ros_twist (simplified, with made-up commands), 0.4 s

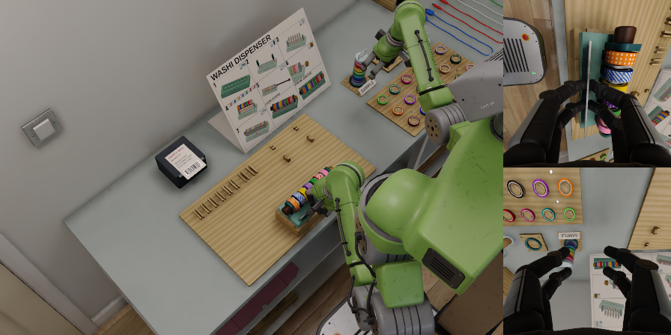R 543 -386 211, 28 0 -96, -1 100 0, 50, tips 19 -33 147, 18 33 147, -18 33 147, -18 -34 147. L 370 45 103, 32 -5 -95, 95 3 32, 0, tips 18 7 146, 18 -6 147, -18 -7 146, -18 6 146. Base. Camera -86 640 1462, 42 -33 -84, -68 -74 -5

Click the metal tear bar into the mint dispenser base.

right_twist: {linear: {x: 0.000, y: 0.000, z: 0.000}, angular: {x: 0.00, y: 0.00, z: 0.00}}
right_gripper: {position: 0.050}
right_thumb: {thumb_x: 0.000, thumb_y: 0.000, thumb_z: 0.000}
right_index: {index_x: 0.000, index_y: 0.000, index_z: 0.000}
right_middle: {middle_x: 0.000, middle_y: 0.000, middle_z: 0.000}
right_ring: {ring_x: 0.000, ring_y: 0.000, ring_z: 0.000}
left_twist: {linear: {x: 0.003, y: 0.000, z: -0.009}, angular: {x: 0.09, y: 0.00, z: 0.03}}
left_gripper: {position: 0.001}
left_thumb: {thumb_x: 0.000, thumb_y: 0.000, thumb_z: 0.000}
left_index: {index_x: 0.000, index_y: 0.000, index_z: 0.000}
left_middle: {middle_x: 0.000, middle_y: 0.000, middle_z: 0.000}
left_ring: {ring_x: 0.000, ring_y: 0.000, ring_z: 0.000}
cmd_vel: {linear: {x: 0.000, y: 0.000}, angular: {z: 0.000}}
